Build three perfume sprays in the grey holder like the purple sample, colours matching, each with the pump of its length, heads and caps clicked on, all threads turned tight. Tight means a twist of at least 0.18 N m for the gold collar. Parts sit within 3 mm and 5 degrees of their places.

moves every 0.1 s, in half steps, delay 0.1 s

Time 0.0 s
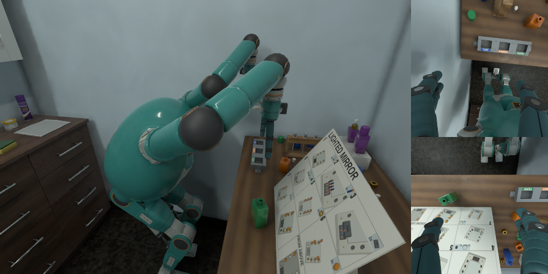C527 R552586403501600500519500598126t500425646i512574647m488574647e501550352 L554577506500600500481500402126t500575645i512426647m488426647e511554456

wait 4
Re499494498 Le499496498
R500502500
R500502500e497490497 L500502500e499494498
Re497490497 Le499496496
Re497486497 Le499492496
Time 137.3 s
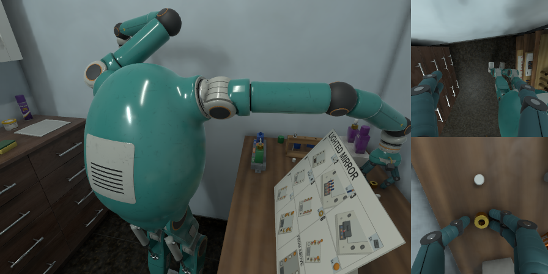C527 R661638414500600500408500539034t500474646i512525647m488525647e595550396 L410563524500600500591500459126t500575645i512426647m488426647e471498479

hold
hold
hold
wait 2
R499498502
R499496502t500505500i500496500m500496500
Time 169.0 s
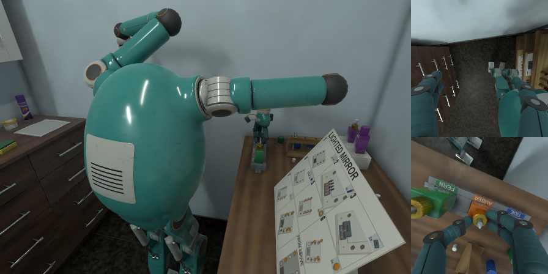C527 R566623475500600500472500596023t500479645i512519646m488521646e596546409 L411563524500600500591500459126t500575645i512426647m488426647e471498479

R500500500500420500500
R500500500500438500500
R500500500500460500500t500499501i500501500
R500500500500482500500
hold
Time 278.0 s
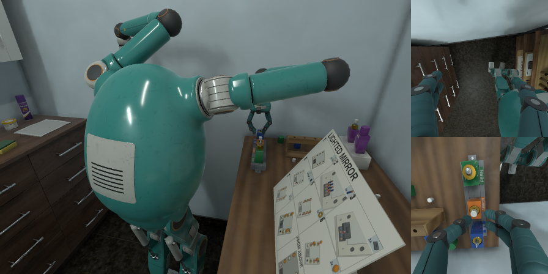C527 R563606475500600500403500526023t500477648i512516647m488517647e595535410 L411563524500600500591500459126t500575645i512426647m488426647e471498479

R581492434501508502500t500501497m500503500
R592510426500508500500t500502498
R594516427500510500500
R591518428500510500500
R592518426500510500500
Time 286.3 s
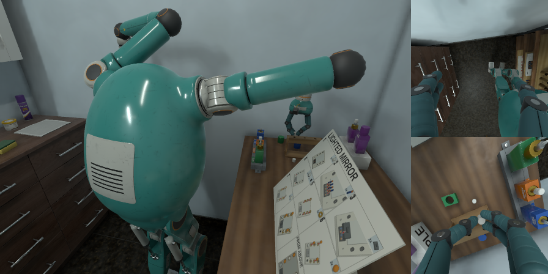C527 R598605466497600502417497556004t500489645i512510646m488512646e592529392 L411563524500600500591500459126t500575645i512426647m488426647e471498479

R422472592
R420480590
R426476591
R437512576
R451544557
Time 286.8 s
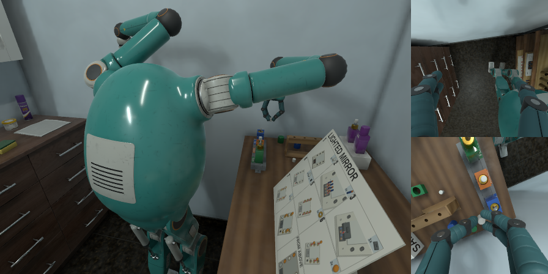C527 R578598490497600502418497556004t500489645i512510646m488512646e594534416 L411563524500600500591500459126t500575645i512426647m488426647e471498479

R473554530
R491546510
R500528500
hold
hold
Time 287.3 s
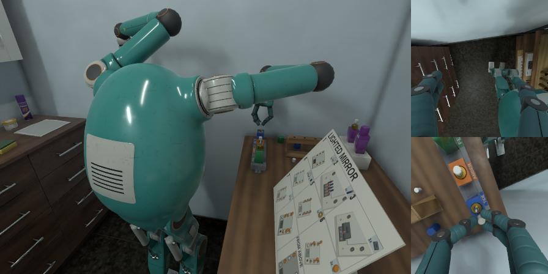C527 R571609498497600502418497556004t500489645i512510646m488512646e594540426 L411563524500600500591500459126t500575645i512426647m488426647e471498479

hold
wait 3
R501500498
R502502494
R503502490499500502500
R503500488
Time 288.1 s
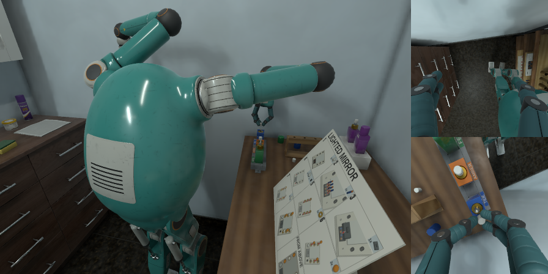C527 R571609498497600502418497556004t500489645i512510646m488512646e594540425 L411563524500600500591500459126t500575645i512426647m488426647e471498479

R501500490
R500504492
R502506494
R503506497
R502508501
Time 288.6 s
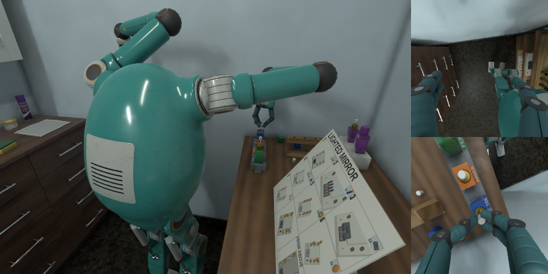C527 R572610495496600502418496556004t500489645i512510646m488512646e594540423 L411563524500600500591500459126t500575645i512426647m488426647e471498479

R500508500
R498506499
R500500500
hold
hold
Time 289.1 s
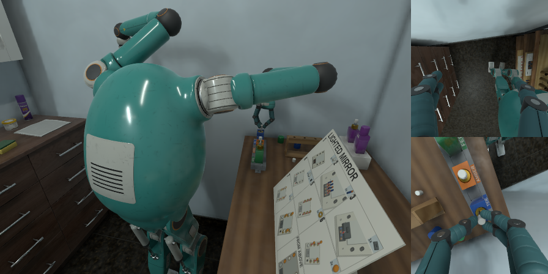C527 R572610495496600502418496556004t500489645i512509646m488512646e594540423 L411563524500600500591500459126t500575645i512426647m488426647e471498479

hold
hold
hold
R500500500
R499498498499500502500
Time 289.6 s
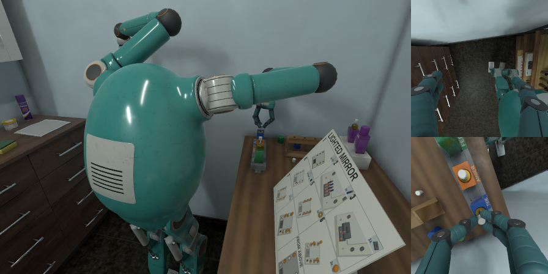C527 R572610495496600502418496556004t500489645i512509646m488512646e594540423 L411563524500600500591500459126t500575645i512426647m488426647e471498479

hold
R500500500499500502500
R500504500
R500506500
R500506500m500494498
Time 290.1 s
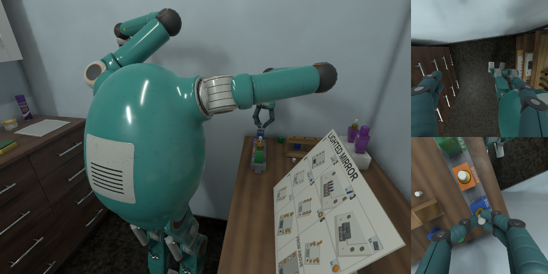C527 R572611495495600501418495556004t500489645i512509646m488512646e594540423 L411563524500600500591500459126t500575645i512426647m488426647e471498479

R500506500
R500506500
R500506500
R500506500
R500506500
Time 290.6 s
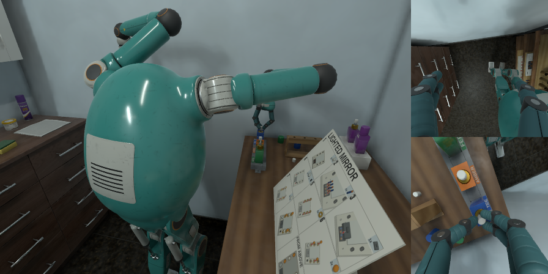C527 R572612495495600501418495556004t500489645i512509646m488512646e594541423 L411563524500600500591500459126t500575645i512426647m488426647e471498479

R500500500
hold
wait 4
Rt500505498
Rt500502499i500499499m500497499
Rt500499500i500501500m500501500
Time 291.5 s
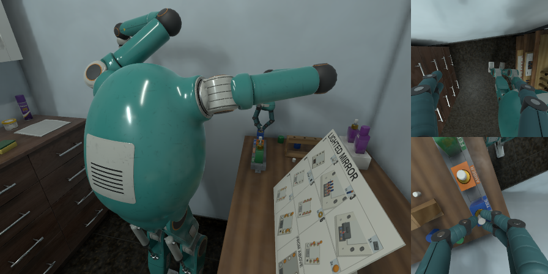C527 R571612495495600501418495556004t500489645i512509646m488512646e594541423 L411563524500600500591500459126t500575645i512426647m488426647e471498479

Rt500498500i500502500m500502500
Rt500497500i500503500m500503500
Rt500496500i500504500m500504500
Ri500504500
Rm500503500
Rt500498500i500503500m500501500
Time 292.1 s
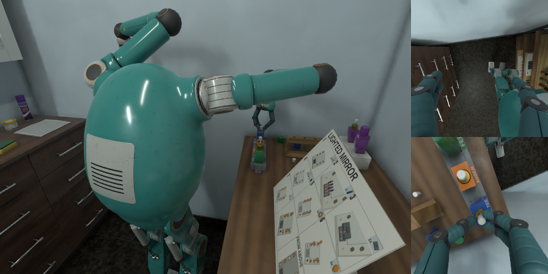C527 R572612495495600501418495556013t500485645i512513646m488516646e594541423 L411563524500600500591500459126t500575645i512426647m488426647e471498479

R500492500
R500482500t500498500
R498474501i500501501
R495476505
R487484509499500496500
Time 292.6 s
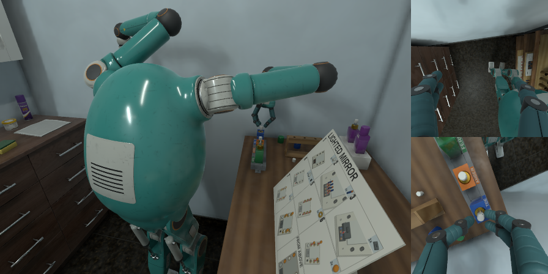C527 R571608495495600501418495556017t500482645i512517646m488517646e594540423 L411563524500600500591500459126t500575645i512426647m488426647e471498479

R479494515498500493500
R480504513498500493500
R485514510499500496500
R491516504499500498500
R496514501
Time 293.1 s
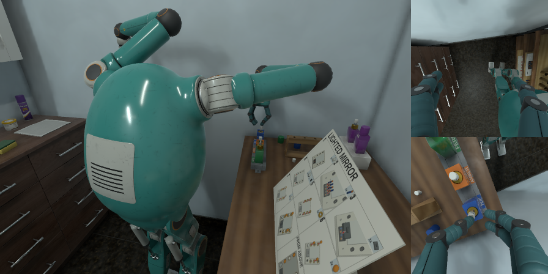C527 R567609498499600500418499557018t500482645i512517647m488517646e593540428 L411563524500600500591500459126t500575645i512426647m488426647e471498479

R498512499
R498516499t500500501
R498520499
R498522499t500499502
R498524499
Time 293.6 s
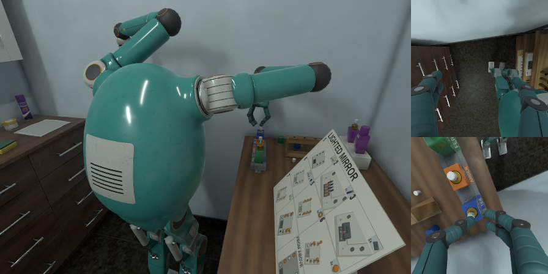C527 R567609498501600500418501557016t500483644i512517647m488517646e593541429 L410563523500600500591500459126t500575645i512426647m488426647e471498479

hold
Rt500498503
hold
Rt500497503
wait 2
R500510500
R500490500t500496503
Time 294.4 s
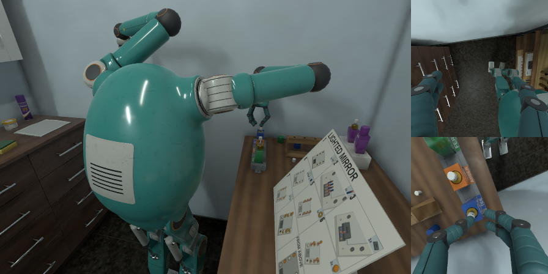C527 R567609498502600500418502557017t500483645i512517647m488517646e593541429 L410563523500600500591500459126t500575645i512426647m488426647e471498479

R510460493t500497502
R526426482t500498500i500501500m500501501
R553434461502500501500t500493499i500509500m500509501
R580468440t500491498i500512500m500511500
R598494428m500510500e505474410
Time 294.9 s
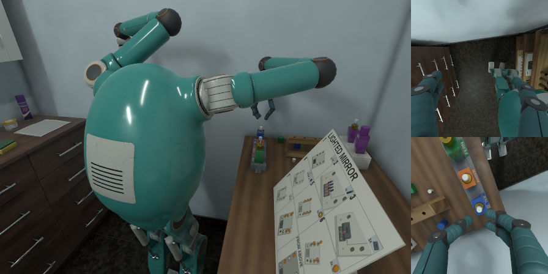C527 R572598494500600500418500557023t500479647i512518647m488519647e594536422 L410563524500600500591500459126t500575645i512426647m488426647e471497479

R602504427
R600504427
R597506424
R592504418
R587506413
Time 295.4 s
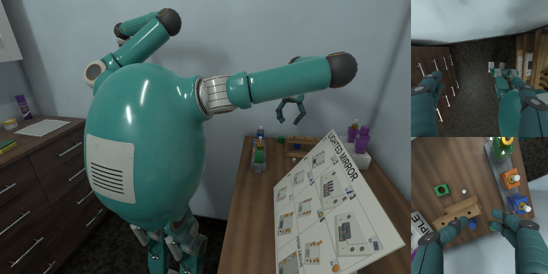C527 R598597474500600500418500557040t500471646i512529647m488528647e593530399 L411563524500600500591500459126t500575645i512426647m488426647e471497479

R579506406
R570506399
R558504392
R549504385
R538504382
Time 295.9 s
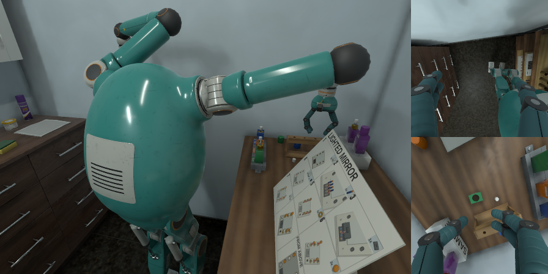C527 R618599447500600500418500557040t500471646i512529647m488528647e587523381 L411563524500600500591500459126t500575645i512426647m488426647e471497479

R528504381e457472438
R518504378
R512504379
R508510377
R507516379
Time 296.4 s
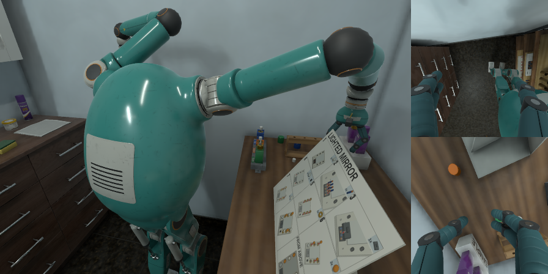C527 R625600415500600500418500557040t500471646i512529647m488528647e574515366 L411563524500600500591500459126t500575645i512426647m488426647e471497479

R507538388
R506562400
R504584426
R502596457
R501586482
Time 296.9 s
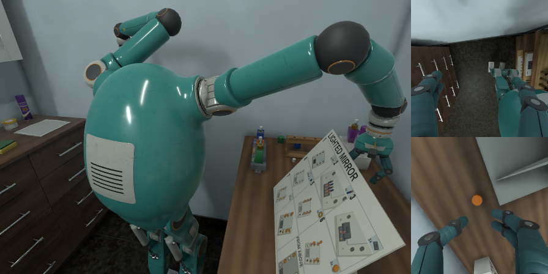C527 R626613387500600500417500557040t500471646i512529647m488528647e569514360 L411563524500600500591500459126t500575645i512426647m488426647e471497479

R502562494
R501534498
hold
hold
R499500502
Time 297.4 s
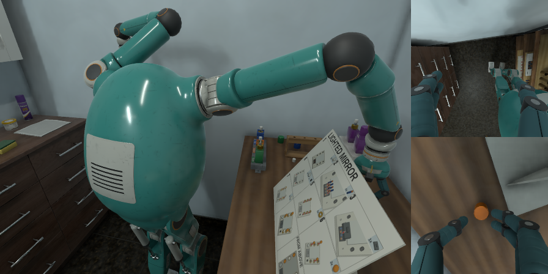C527 R626627385500600500417500557040t500471646i512529647m488528647e575518364 L411563524500600500591500459126t500575645i512426647m488426647e471497479

hold
hold
hold
R497510497
R493520494
R495528496
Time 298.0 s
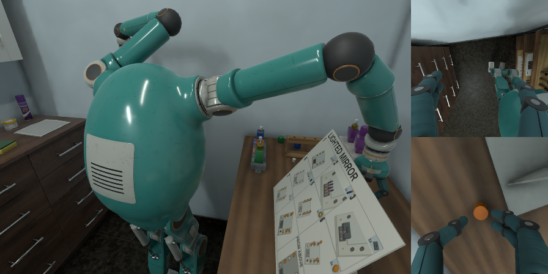C527 R626628385500600500417500556040t500471646i512529647m488528647e575518364 L411563524500600500591500459126t500575645i512426647m488426647e471497479

R499532498
R500528500
R500520500
R501510498
R500504500
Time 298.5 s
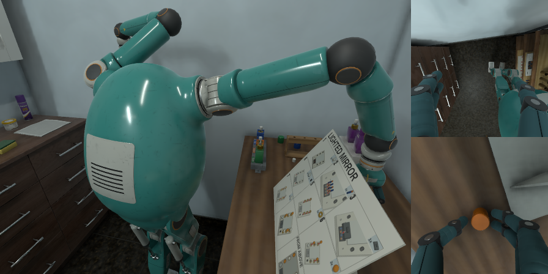C527 R625635384500600500417500556040t500471646i512529647m488528647e578521367 L411563524500600500591500459126t500575645i512426647m488426647e471498479

hold
Rt500504500i500495500m500496500
Rt500505500i500489500m500495500
Rt500505500i500494500m500495500
Rt500505500i500494500m500495500
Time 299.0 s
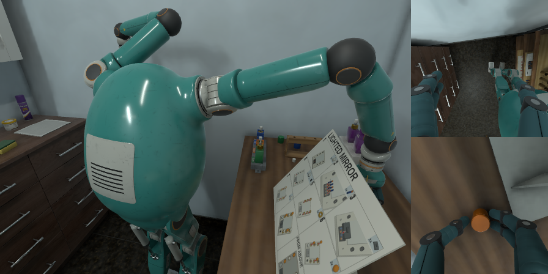C527 R625635384500600500417500556032t500474646i512523647m488525647e578521367 L411563524500600500591500459126t500575645i512426647m488426647e471498479

Rt500505500i500496500m500495500
Rt500505500m500495500
Rt500505499i500495499m500497499
Rt500509496i500492497m500493497
Rt500512495i500490496m500491497
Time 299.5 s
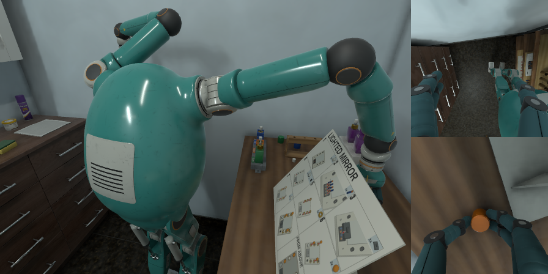C527 R625635384500600500417500556025t500478646i512519647m488521647e578521367 L411563524500600500591500459126t500575645i512426647m488426647e471498479

Rt500511496i500492497m500492498
Rt500512496i500491497m500491497
Ri500490497m500490497
Rt500514495i500489496m500489496
R500498500i500488496m500488496
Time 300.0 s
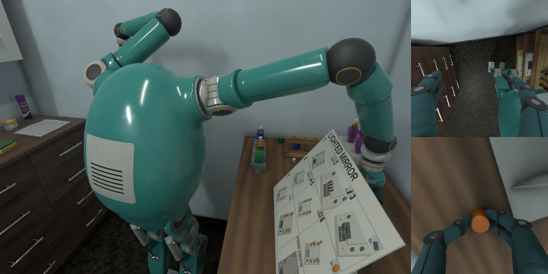C527 R625635384500600500417500556023t500479645i512518646m488520646e578521367 L411563524500600500591500459126t500575645i512426647m488426647e471498479

R500482500
R501464504m500489497
R504444522
R508434546e482488484
R512444576
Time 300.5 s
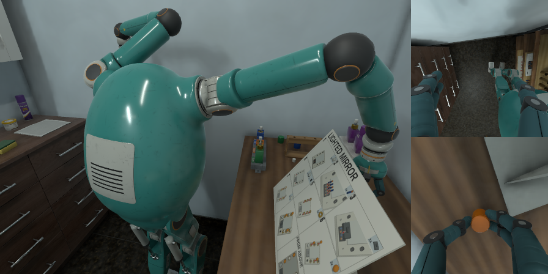C527 R626626387500600500417500556023t500479645i512518646m488520646e575518365 L411563524500600500591500459126t500575645i512426647m488426647e471498479

R517462601
R520476614
R521480616
R520480614
R515478615
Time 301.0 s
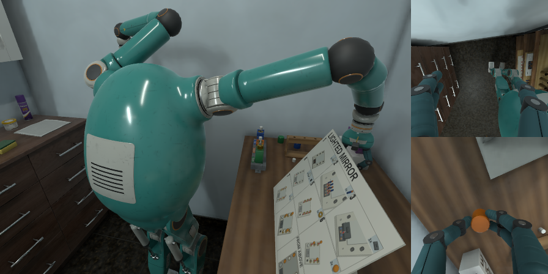C527 R631617415500600500417500556023t500479645i512518646m488520646e580521371 L411563524500600500591500459126t500575645i512426647m488426647e471498479

R507478614
R499476614
R483474612
R463474606
R443474596
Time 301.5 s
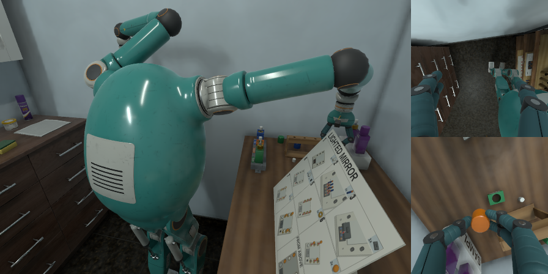C527 R630610445500600500418500557023t500479645i512518646m488520646e589527386 L411563524500600500591500459126t500575645i512426647m488426647e471498479

R428472585
R413472571
R402476557e501492519
R394476545
R390476535
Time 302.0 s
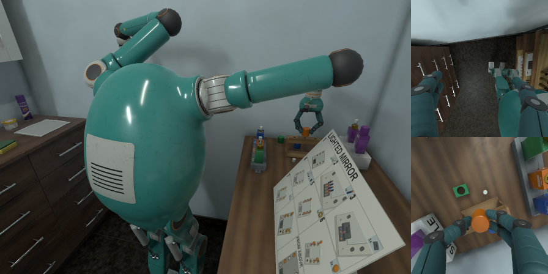C527 R609603465500600500418500557023t500479645i512518646m488520646e592528394 L411563524500600500591500459126t500575645i512426647m488426647e471498479

R387480530
R389480531
R389480531
R392488527
R412520523e505506549
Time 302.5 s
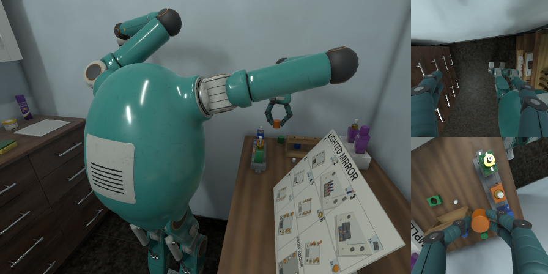C527 R579598474501600500417500556023t500479645i512518646m488520646e593528400 L411563524500600500591500459126t500575645i512426647m488426647e471498479

R437550515e503512547
R466556509
R489542503
R499526498
hold
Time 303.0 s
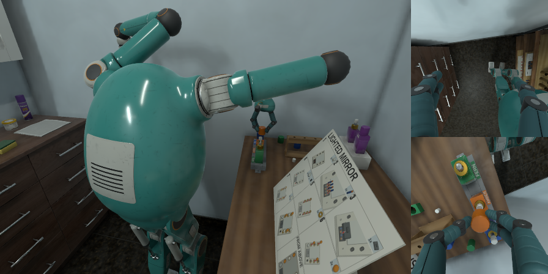C527 R567608477500600500418500557023t500479645i512518646m488520646e594531410 L411563524500600500591500459126t500575645i512426647m488426647e471498479

hold
hold
R500502500
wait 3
R501500498
R497500495
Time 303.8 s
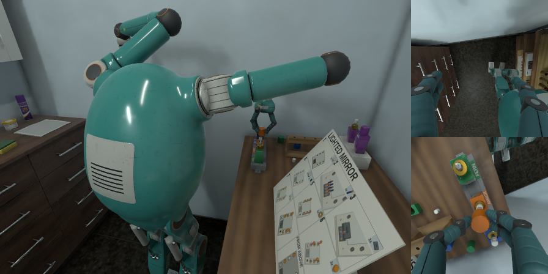C527 R567609477500600500418500557023t500479645i512518646m488520646e594531410 L411563524500600500591500459126t500575645i512426647m488426647e471498479

R494502492
R494504492
R495504490501500502500
R495504490
R496506493
